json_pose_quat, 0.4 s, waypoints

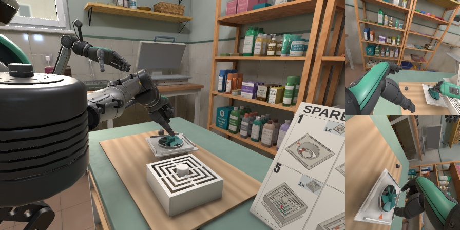R 475 -308 111, 46 -35 -82, 62 78 2, 32, tips 15 15 125, 16 81 127, 7 43 83, -10 40 66, -22 39 59. L 491 7 299, -2 -78 -63, -99 11 -11, 96, tips 15 12 123, 21 -106 124, 4 -106 125, -13 -107 122, -28 -104 102. Camera 18 -710 338, 73 62 -28, 65 -76 1
{"right": {"position": [0.475, -0.308, 0.111], "rotation": [0.289, 0.317, 0.898, -0.093], "gripper": 0.032, "thumb": [0.015, 0.015, 0.125], "index": [0.016, 0.081, 0.127], "middle": [0.007, 0.043, 0.083], "ring": [-0.010, 0.040, 0.066], "little": [-0.022, 0.039, 0.059]}, "left": {"position": [0.491, 0.007, 0.299], "rotation": [0.286, 0.583, -0.689, 0.323], "gripper": 0.096, "thumb": [0.015, 0.012, 0.123], "index": [0.021, -0.106, 0.124], "middle": [0.004, -0.106, 0.125], "ring": [-0.013, -0.107, 0.122], "little": [-0.028, -0.104, 0.102]}}

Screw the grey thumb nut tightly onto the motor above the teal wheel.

{"right": {"gripper": 0.096, "thumb": [0.015, -0.013, 0.123], "index": [0.024, 0.106, 0.124], "middle": [0.006, 0.105, 0.125], "little": [-0.021, 0.039, 0.059]}}
